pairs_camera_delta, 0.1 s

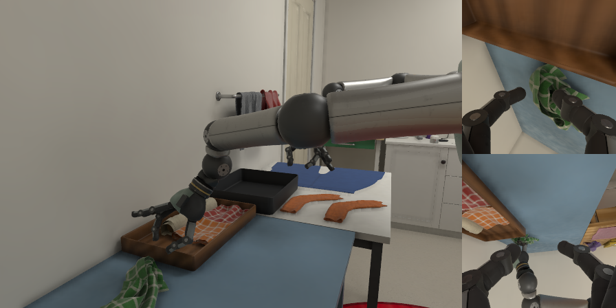R 227 29 1068, -41 81 -43, 81 10 -58, 43, tips 0 -31 145, 23 101 131, 0 30 147, -23 103 129. L -169 219 812, -57 82 -2, 77 52 -38, 31, tips 0 25 145, 23 -103 129, 0 -23 147, -23 -100 131. Camera 448, 0 -98 -19

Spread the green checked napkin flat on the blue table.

R: position x=+0 y=+0 z=+0 grip=+1 thumb thumb_x=+0 thumb_y=+0 thumb_z=+0 index index_x=+0 index_y=+2 index_z=-1 middle middle_x=+0 middle_y=+0 middle_z=+0 ring ring_x=+0 ring_y=+1 ring_z=+0 | L: position x=-1 y=+1 z=+4 rotation rx=-0.5 ry=+0.0 rz=+0.9 grip=-1 thumb thumb_x=+0 thumb_y=+0 thumb_z=+0 index index_x=+0 index_y=+1 index_z=+1 middle middle_x=+0 middle_y=+0 middle_z=+0 ring ring_x=+0 ring_y=-3 ring_z=-3
